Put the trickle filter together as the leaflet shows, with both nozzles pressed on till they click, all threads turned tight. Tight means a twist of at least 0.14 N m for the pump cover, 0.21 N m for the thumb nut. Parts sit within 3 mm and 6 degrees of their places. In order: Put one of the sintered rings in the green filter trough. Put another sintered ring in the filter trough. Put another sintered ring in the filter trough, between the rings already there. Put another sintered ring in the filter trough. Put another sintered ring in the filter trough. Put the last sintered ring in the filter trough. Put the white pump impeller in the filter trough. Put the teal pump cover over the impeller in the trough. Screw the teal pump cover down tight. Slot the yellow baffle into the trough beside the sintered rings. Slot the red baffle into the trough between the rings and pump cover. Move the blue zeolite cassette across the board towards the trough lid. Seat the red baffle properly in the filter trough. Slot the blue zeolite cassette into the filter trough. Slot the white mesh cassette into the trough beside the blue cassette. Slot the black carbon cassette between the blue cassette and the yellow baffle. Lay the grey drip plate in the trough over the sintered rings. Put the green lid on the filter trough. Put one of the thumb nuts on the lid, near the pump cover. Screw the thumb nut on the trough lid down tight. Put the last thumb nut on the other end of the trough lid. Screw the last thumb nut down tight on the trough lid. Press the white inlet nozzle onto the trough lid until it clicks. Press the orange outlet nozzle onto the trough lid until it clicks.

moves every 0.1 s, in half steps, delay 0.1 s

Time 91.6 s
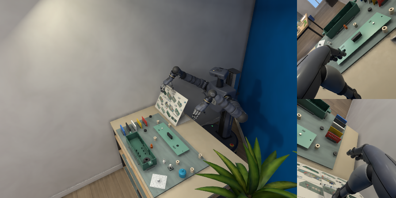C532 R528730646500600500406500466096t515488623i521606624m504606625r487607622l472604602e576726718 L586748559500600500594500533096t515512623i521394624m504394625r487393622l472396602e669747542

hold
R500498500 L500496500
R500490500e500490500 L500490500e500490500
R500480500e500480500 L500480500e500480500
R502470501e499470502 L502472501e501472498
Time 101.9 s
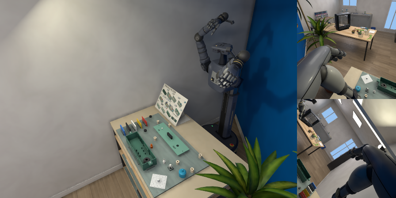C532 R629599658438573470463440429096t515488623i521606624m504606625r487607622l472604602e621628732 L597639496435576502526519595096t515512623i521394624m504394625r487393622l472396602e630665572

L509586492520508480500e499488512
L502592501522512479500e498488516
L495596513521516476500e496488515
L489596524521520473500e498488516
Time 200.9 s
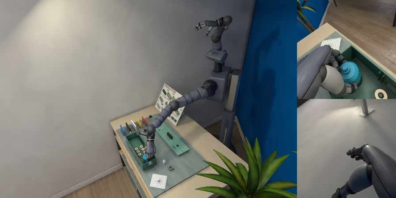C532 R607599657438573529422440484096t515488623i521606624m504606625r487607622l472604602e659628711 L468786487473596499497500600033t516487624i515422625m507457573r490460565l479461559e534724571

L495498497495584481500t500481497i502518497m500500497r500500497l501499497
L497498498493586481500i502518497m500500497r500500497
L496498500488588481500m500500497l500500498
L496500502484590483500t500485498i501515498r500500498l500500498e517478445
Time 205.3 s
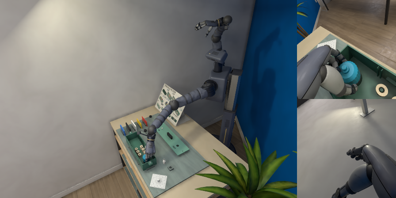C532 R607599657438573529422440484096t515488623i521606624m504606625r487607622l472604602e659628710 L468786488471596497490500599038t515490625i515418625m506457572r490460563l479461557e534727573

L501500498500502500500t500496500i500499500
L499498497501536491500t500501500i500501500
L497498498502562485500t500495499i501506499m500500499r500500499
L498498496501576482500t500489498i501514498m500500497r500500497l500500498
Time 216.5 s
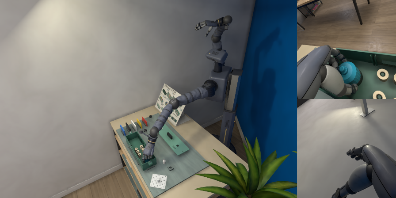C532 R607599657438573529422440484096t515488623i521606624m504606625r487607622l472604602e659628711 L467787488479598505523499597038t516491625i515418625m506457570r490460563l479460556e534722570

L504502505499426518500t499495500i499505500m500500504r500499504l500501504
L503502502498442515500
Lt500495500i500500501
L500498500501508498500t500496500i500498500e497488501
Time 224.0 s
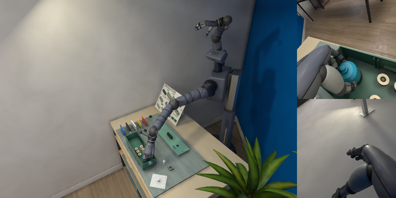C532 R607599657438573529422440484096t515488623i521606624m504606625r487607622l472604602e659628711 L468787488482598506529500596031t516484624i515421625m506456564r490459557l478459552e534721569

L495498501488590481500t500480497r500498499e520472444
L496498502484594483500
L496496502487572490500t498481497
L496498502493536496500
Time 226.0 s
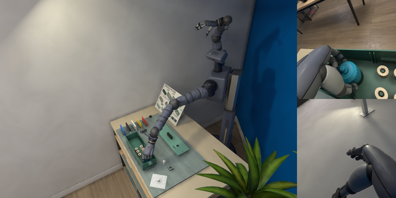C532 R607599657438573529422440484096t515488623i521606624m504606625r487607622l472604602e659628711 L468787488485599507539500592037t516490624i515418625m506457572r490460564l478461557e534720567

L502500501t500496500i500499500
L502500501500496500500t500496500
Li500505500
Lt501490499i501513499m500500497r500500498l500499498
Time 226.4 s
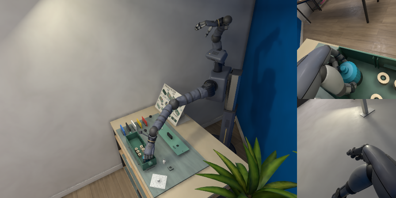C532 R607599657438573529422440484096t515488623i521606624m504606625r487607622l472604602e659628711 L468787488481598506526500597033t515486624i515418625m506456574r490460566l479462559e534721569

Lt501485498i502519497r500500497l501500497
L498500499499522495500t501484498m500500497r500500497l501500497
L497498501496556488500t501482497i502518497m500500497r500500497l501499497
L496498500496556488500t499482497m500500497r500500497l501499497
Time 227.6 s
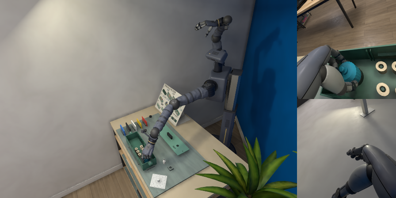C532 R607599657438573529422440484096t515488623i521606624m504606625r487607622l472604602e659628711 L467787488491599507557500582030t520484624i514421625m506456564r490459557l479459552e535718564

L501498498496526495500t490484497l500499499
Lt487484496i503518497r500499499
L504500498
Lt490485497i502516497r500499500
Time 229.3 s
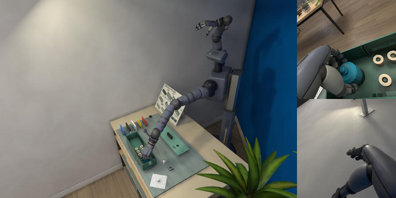C532 R607599657438573529422440484096t515488623i521606624m504606625r487607622l472604602e659628711 L468786488496600505573500569038t516490624i515417625m506459570r490460564l478460557e536716560

L498486503m500498506l500500501
L497470505m500497505l500500501
L500456504500502500500m500497502
L510444518498504499500m500499499
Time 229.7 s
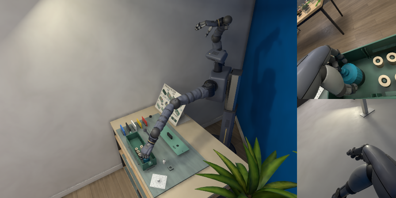C532 R607599657438573529422440484096t515488623i521606624m504606625r487607622l472604602e659628711 L467783488496600505573499568038t516490624i515417625m506457576r490460566l478460558e535713561

L523436540498506499500m500500498
L533440562497508498500m500501498l501501501e480422584
L539452575495510497500e486426589
L538466579496512495500e496434588
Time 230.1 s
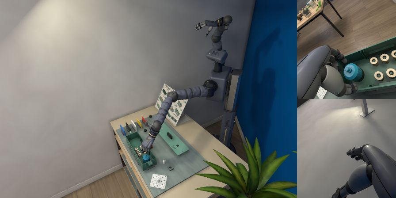C532 R607599657438573529422440484096t515488623i521606624m504606625r487607622l472604602e659628710 L471771496497600504576500565039t516490624i515416625m506456575r490460566l478461559e531701573

L538476577496512495500e501446580
L533484565496510495500
L525490548498506496500
L514496527499504497500
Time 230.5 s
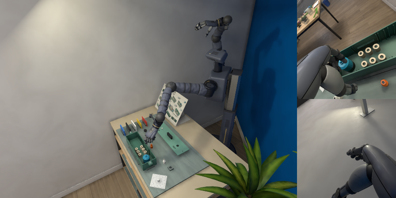C532 R607599657438573529422440484096t515488623i521606624m504606625r487607622l472604602e659628711 L479765511499600500581501559039t516490624i515416625m506457575r490460566l479461560e531689591

hold
hold
hold
hold
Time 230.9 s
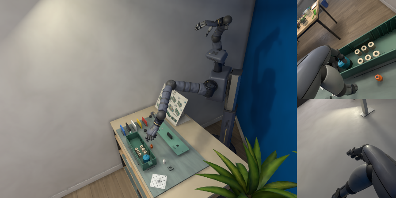C532 R607599657438573529422440484096t515488623i521606624m504606625r487607622l472604602e659628711 L481764515500600500582500558039t516490624i515416625m506457575r490460566l479461560e531688594

B495500500
B482500500
B467500500
B458500499
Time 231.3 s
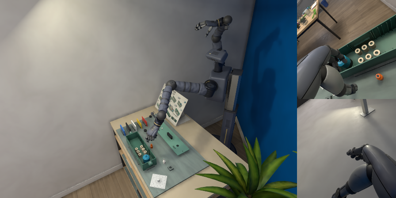C532 R608599657438573528421440484096t515488623i521606624m504606625r487607622l472604602e661628709 L482765514501600500582500558039t516490624i515416625m506457575r490460566l479461560e534688592

B459500500
B470500500
L494502506 B487500499
B499500492
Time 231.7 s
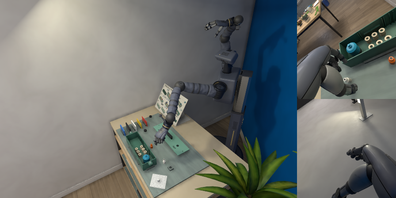C532 R627598645437572529422439483096t515488623i521606624m504606625r487607622l472604602e676628700 L500764503499600500582500558039t516490624i515416625m506457575r490460566l479461560e549688584

B502500482
B501500469
L507494500 B500500457
L509492500 B500500447
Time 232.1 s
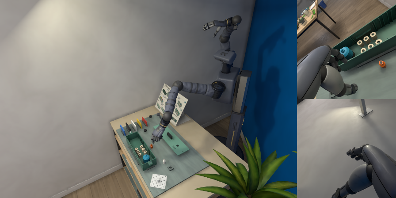C532 R624599651440573532421440489096t515488623i521606624m504606625r487607622l472604602e682628700 L489765517501600500585499552039t516490624i515416625m506457575r490460566l479461560e545688595

B500500438
B500500431
L494504504 B500500426
R501500503 B500500423
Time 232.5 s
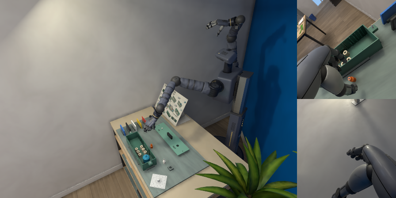C532 R631599658446573542420440502096t515488623i521606624m504606625r487607622l472604602e693628698 L476764548500600500593500538039t516490624i515416625m506457575r490460566l479461560e543688613

B500500421
B500500422
B500500425
B500500430
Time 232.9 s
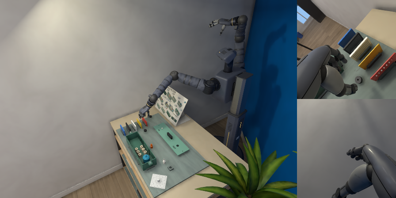C532 R641599666457573553423440520096t515488623i521606624m504606625r487607622l472604602e710628691 L464764595500600500599500516039t516490624i515416625m506457575r490460566l479461560e545688643

B500500436
B500500444
L502498498 B500500454
B500500465
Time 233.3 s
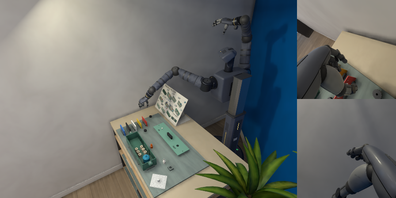C532 R650599672468573560428440534096t515488623i521606624m504606625r487607622l472604602e723628683 L463765636500600500600500496039t516490624i515416625m506457575r490460566l479461560e552688668

R498500498 L499500496 B500500477
B500500490
L497500494 B504500503
L499500496 B512500517
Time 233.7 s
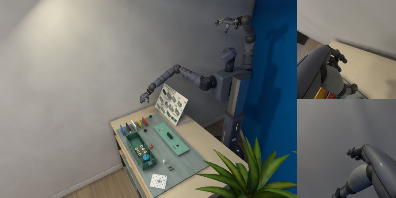C532 R654599673473573563431440540096t515488623i521606624m504606625r487607622l472604602e728628679 L465764651500600499599500489039t516490624i515416625m506457575r490460566l479461560e555688676

B523501532
R495502509 L497504505 B533501545
R491502511 L494504503 B542502555
B549503564
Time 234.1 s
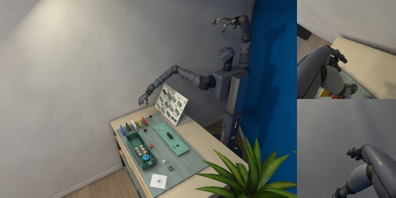C532 R647598679467573560428439534096t515488623i521606624m504606625r487607622l472604602e720628691 L461764641500600500600500497039t516490624i515416625m506457575r490460566l479461560e548688674

L498502498 B554503571
B557504573
L500500498 B558504575
B557504575
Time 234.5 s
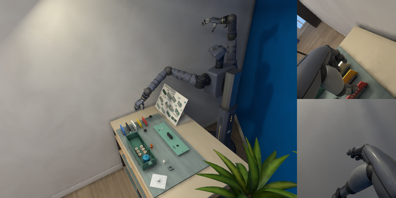C532 R623599695454573551422440516096t515488623i521606624m504606625r487607622l472604602e688628727 L451764614500600500598500520039t516490624i515416625m506457575r490460566l479461560e526688666

B553504569
B548503563
L501500498 B541502552
B533502541
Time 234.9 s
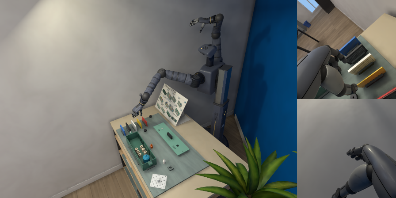C532 R602599704446573542420440502096t515488623i521606624m504606625r487607622l472604602e665628744 L448765593501600500593500538039t516490624i515416625m506457575r490460566l479461560e515688658

L504498501 B523501530
B512501516
L503496503
hold
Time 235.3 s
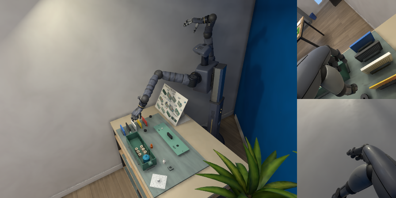C532 R590599707443573537420440494096t515488623i521606624m504606625r487607622l472604602e650628752 L447765582501600500589500546039t516490624i515416625m506457575r490460566l479461560e508688654

hold
hold
hold
hold
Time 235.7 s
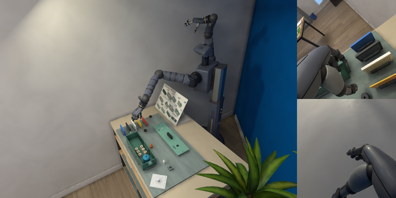C532 R592599706442573537420440494096t515488623i521606624m504606625r487607622l472604602e650628752 L448764582500600500589500546039t516490624i515416625m506457575r490460566l479461560e508688654

L500500500
hold
hold
hold
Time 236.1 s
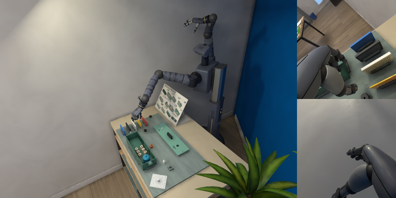C532 R592599706442573537420440494096t515488623i521606624m504606625r487607622l472604602e650628752 L448764582500600500589500546039t516490624i515416625m506457575r490460566l479461560e508688654

Li500499500 B500500500
Lt499505501i502493501m500499511
Lt499513501i505485501m499486534
Lt500518499i506484500m499456547
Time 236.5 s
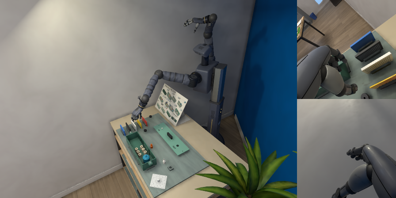C532 R591599706442573537420440494096t515488623i521606624m504606625r487607622l472604602e650628752 L448765582500600500589500546041t515491625i516414626m506457577r490460566l479461560e508688654

Lt500516497i506486498m501443536
Lm501459515
Lt500505499m501476502
hold
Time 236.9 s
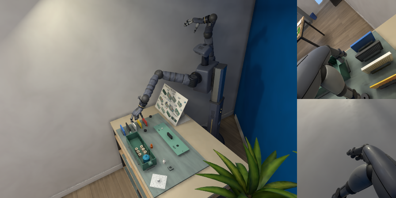C532 R592599706442573537420440494096t515488623i521606624m504606625r487607622l472604602e650628752 L448764582500600500589500546096t515510623i523396625m506404626r490460566l479461560e508688654

Lm500494499
Lt500497501i501503501m500501499
L500496500t500489502i501511501m500511500
L500494500t500484501i500512500m500512500
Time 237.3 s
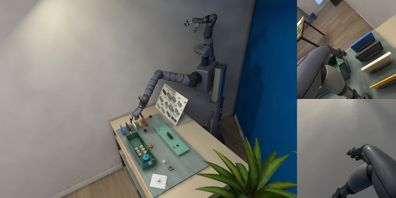C532 R592599706442573537420440494096t515488623i521606624m504606625r487607622l472604602e650628752 L448764582500600500589500546096t515512623i523396625m506395625r490460566l479461560e508688654

L500494504504500502500i500509499m500512500
L503498508506500502500t500491500i500509500m500512500
L503504508508500501500t500488500i500513500m500512500
L503508508510500502500t500486500i500512500m500512500
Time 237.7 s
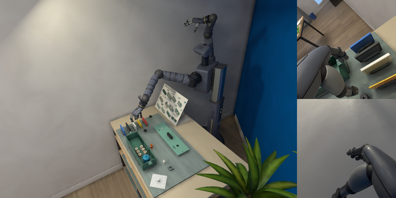C532 R592599706442573537420440494096t515488623i521606624m504606625r487607622l472604602e650628752 L448764583499600502589500546070t515496624i524410625m506410625r490460566l479461560e509687654

L504510511512500503500i500511500m500512500
L503512512511502505500t500491500i500512500m500512500
L503514512511502505500t500491500i500512500m500512500
L504516511512500503500t500490500i500512500m500511500
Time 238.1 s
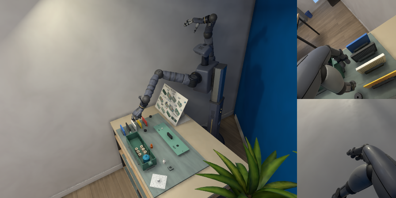C532 R592599706442573537420440494096t515488623i521606624m504606625r487607622l472604602e650628752 L448766585497599510589498546040t515482625i524426626m506426625r490460566l479461560e508686652

L506518511514500504500t500490500i500506500m500505500
L505520513514500504500t500496500i500504500m500504500
L504520515514502504500m500501500
L504520515515502505500t501496499i500503499m500504499r500500499l500500499
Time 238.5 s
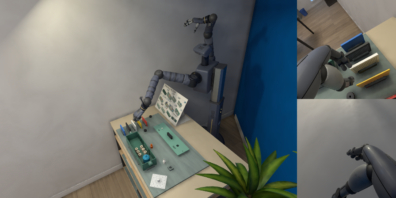C532 R592599706442573537420440494096t515488623i521606624m504606625r487607622l472604602e650628752 L449769588494598519589496545020t515471625i524437626m506436626r490460566l479461560e508686649

L503518512514500504500t500498500i500500499m500501500r499500500l500499500
L504516511512500503500i500499500l500499500
L504516511512500503500l500500501
L504516511512500503500e500498480
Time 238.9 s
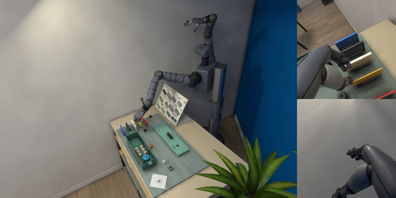C532 R592599706442573537420440494096t515488623i521606624m504606625r487607622l472604602e650628752 L450773591492596529590494544016t515469625i524438625m506438625r490460566l479460559e508686646

L504514511509500504500r501500500
L503512508509500504500
L503512508508502501500
L501510507506502501500
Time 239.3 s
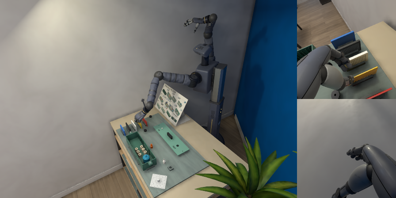C532 R592599706442573537420440494096t515488623i521606624m504606625r487607622l472604602e650628752 L450777594489592537590493544017t515469625i524437625m506438625r490460566l479461560e507687642

L502508505506500502500
L502508505506500502500
L503506503
L501504503502500501500
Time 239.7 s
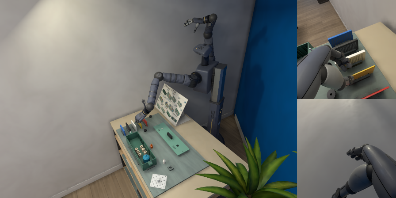C532 R592599706442573537420440494096t515488623i521606624m504606625r487607622l472604602e650628752 L451779595489591540590492543017t515469625i524437625m506438625r490460566l479461560e507687640

L501502503502500501500
hold
hold
L500512500
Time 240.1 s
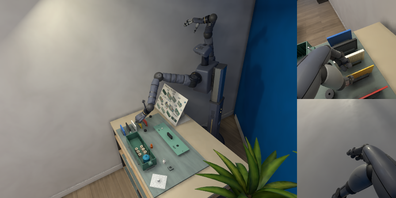C532 R592599706442573537420440494096t515488623i521606624m504606625r487607622l472604602e650628752 L451779596488590541590492543017t515469625i524437625m506438625r490460566l479461560e507688640

L501524503
L501528503
L500526500500498500500
L501522498
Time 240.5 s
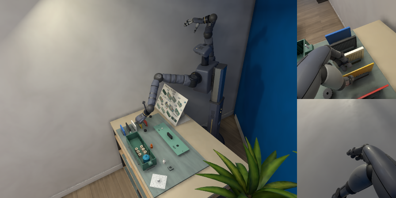C532 R592599706442573537420440494096t515488623i521606624m504606625r487607622l472604602e650628752 L451783596489590541590492542017t515469625i524437625m506438625r490460566l479461560e507690640

L502520501
L502512501
hold
L500500500
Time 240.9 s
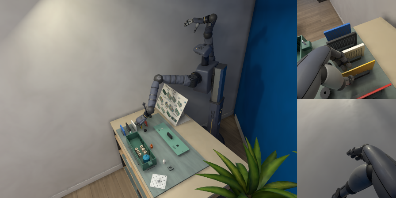C532 R592599706442573537420440494096t515488623i521606624m504606625r487607622l472604602e650628752 L451787596488590541590492543017t515469625i524437625m506438625r490460566l479461560e506693639

Lt500495500i500504500m500504500
Lt500494500i500505500m500505500
Lt500494500i500505500m500505500
Lt500494500i500506500m500506500
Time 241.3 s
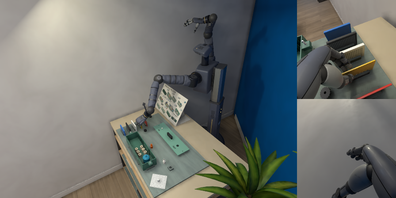C532 R592599706442573537420440494096t515488623i521606624m504606625r487607622l472604602e650628752 L451787596488590541590492543008t515465625i524441626m506442626r490460566l479461560e506693639

Lt500495500i500506500m500505500
Lt500494500i500506500m500506500
Lt500493497i499503498m500503498l500500499
Lt502482492i498507496m500507495r500500497l500500497
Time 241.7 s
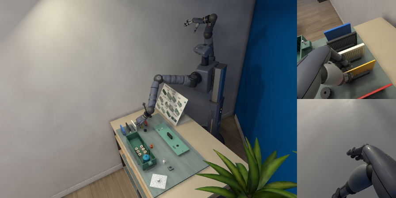C532 R592599706442573537420440494096t515488623i521606624m504606625r487607622l472604602e650628752 L451787596488590541590492543001t515462626i524446626m506446627r490460566l479461560e506693639

Lt503472486i497511494m499512492l501500497
Lt504471486i497513494m499513492r500500497
L500496500t503473488r500500497l501499497
L500484500t503473487m499513493e503484499
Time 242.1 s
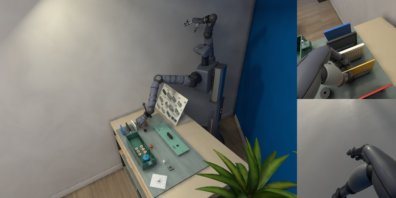C532 R592599706442573537420440494096t515488623i521606624m504606625r487607622l472604602e650628752 L451787596488590541590492543000t515459624i524446625m507446625r491460562l479461556e506693639

L502472501r500500497l500500498
L502468501r499500497l500500498
L500470500
L500482500t503473487r500499497l500499498
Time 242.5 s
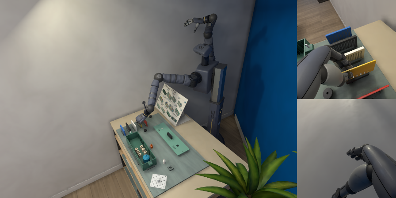C532 R592599706442573537420440494096t515488623i521606624m504606625r487607622l472604602e650628752 L451781596488590541590492543000t516459624i525446625m508446625r490460559l479460553e507689640

hold
L500500500
Lr499499499l500499499
L500496500
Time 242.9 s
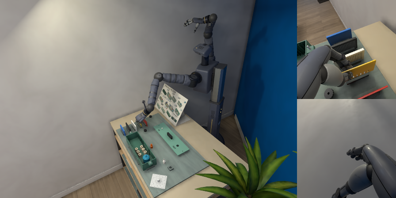C532 R592599706442573537420440494096t515488623i521606624m504606625r487607622l472604602e650628752 L451780596488590541590492543000t516459624i525446625m508446625r490459557l479459552e507688640

L501476498
L502454494500496500500i496512495m497514493r500498499
L503436477500484500500
L505428454499470502500e514456504
